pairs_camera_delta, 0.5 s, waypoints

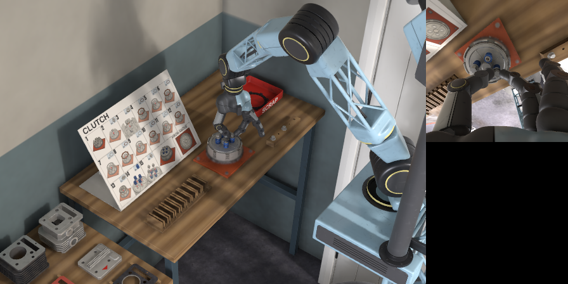R 67 -34 2168, 0 76 65, 96 -19 23, 9, tips 0 -18 176, 30 95 176, 0 14 178, -30 96 176. Base. Camera 1486, 1 -76 -65

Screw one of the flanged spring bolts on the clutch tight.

position x=+0 y=-10 z=-9 rotation rx=+0.0 ry=-4.1 rz=-3.0 grip=+2 thumb thumb_x=+0 thumb_y=-1 thumb_z=+0 index index_x=+0 index_y=+0 index_z=+0 middle middle_x=+0 middle_y=+0 middle_z=-1 ring ring_x=+0 ring_y=+0 ring_z=+0 | base forward=+0 left=+0 turn_left=+0.0
